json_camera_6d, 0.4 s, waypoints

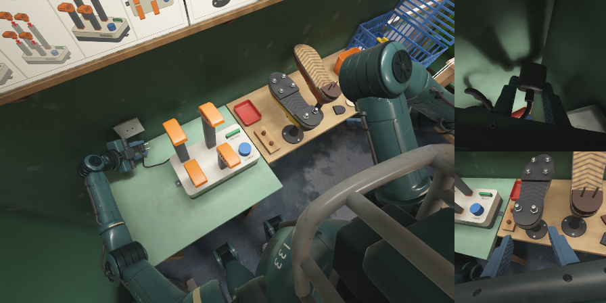R 386 -110 655, -62 -14 77, 61 -71 36, 52. L -329 -13 838, 39 -29 88, -27 -94 -19, 35. Base. Camera 797, 2 -43 -90
{"right": {"position": [0.386, -0.110, 0.655], "rotation": [-0.502, -0.689, -0.523, 0.606, -0.712, 0.356], "gripper": 0.052}, "left": {"position": [-0.329, -0.013, 0.838], "rotation": [-0.880, 0.165, 0.446, -0.272, -0.944, -0.187], "gripper": 0.035}, "base": [0.000, 0.000, 0.000]}

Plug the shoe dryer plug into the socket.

{"right": {"position": [0.386, -0.110, 0.654], "rotation": [-0.502, -0.689, -0.523, 0.606, -0.712, 0.356], "gripper": 0.052}, "left": {"position": [-0.332, 0.005, 0.825], "rotation": [-0.818, 0.395, 0.419, -0.462, -0.884, -0.069], "gripper": 0.022}, "base": [0.000, 0.000, 0.000]}
